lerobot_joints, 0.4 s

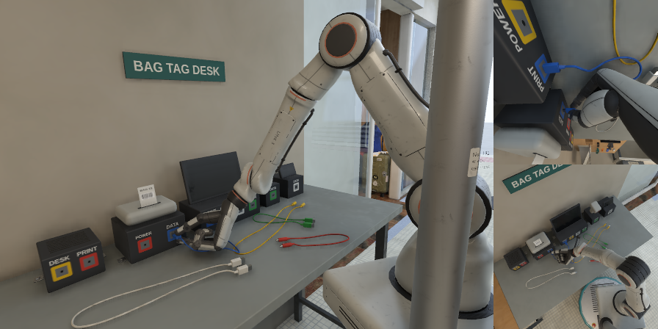R joints -35 26 121 80 39 55, 478 486 897, 23 96 -14, -20 -9 -97, 0, tips 21 53 177, 23 78 179, 9 64 89, -14 61 79, -32 60 71. Torso joints 499. Base. Camera -303 465 1268, 95 -23 -20, -25 -97 -5
{"j1.pos": -35.0, "j2.pos": 25.6, "j3.pos": 120.9, "j4.pos": 79.5, "j5.pos": 38.8, "j6.pos": 54.7, "grip.pos": 0, "thumb_x.pos": 20.7, "thumb_y.pos": 53.1, "thumb_z.pos": 177.0, "index_x.pos": 23.4, "index_y.pos": 77.7, "index_z.pos": 178.9, "middle_x.pos": 9.3, "middle_y.pos": 64.3, "middle_z.pos": 88.5, "ring_x.pos": -14.2, "ring_y.pos": 61.4, "ring_z.pos": 78.7, "little_x.pos": -31.7, "little_y.pos": 59.6, "little_z.pos": 71.4, "t1.pos": 499.2, "forward.pos": 0.0, "left.pos": 0.0, "turn_left.pos": 0.0}

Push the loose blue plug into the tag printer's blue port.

{"j1.pos": -35.0, "j2.pos": 26.1, "j3.pos": 119.9, "j4.pos": 78.3, "j5.pos": 38.7, "j6.pos": 56.1, "grip.pos": 0, "thumb_x.pos": 22.6, "thumb_y.pos": 68.3, "thumb_z.pos": 172.4, "index_x.pos": 25.9, "index_y.pos": 62.3, "index_z.pos": 173.5, "middle_x.pos": 9.3, "middle_y.pos": 64.3, "middle_z.pos": 88.6, "ring_x.pos": -14.4, "ring_y.pos": 61.4, "ring_z.pos": 78.2, "little_x.pos": -31.1, "little_y.pos": 59.6, "little_z.pos": 71.7, "t1.pos": 499.2, "forward.pos": -0.1, "left.pos": -0.1, "turn_left.pos": 0.0}
